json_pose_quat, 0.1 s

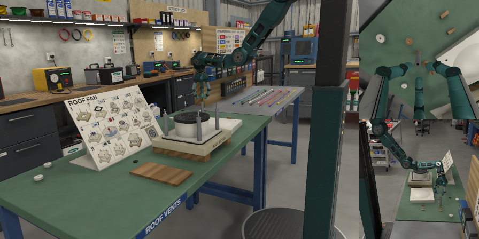R 583 -90 942, -1 1 -100, -47 89 1, 34, tips 0 -25 153, 22 13 153, -22 13 152. Base. Camera -268 1293 1233, 58 -77 -26, -81 -58 -6
{"arm": {"position": [0.583, -0.090, 0.942], "rotation": [0.004, 0.240, -0.971, -0.004], "gripper": 0.034, "thumb": [0.000, -0.025, 0.153], "index": [0.022, 0.013, 0.153], "middle": [-0.022, 0.013, 0.152]}, "base": [0.000, 0.000, 0.000]}

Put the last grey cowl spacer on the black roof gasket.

{"arm": {"position": [0.585, -0.093, 0.938], "rotation": [0.001, 0.236, -0.972, 0.000]}}
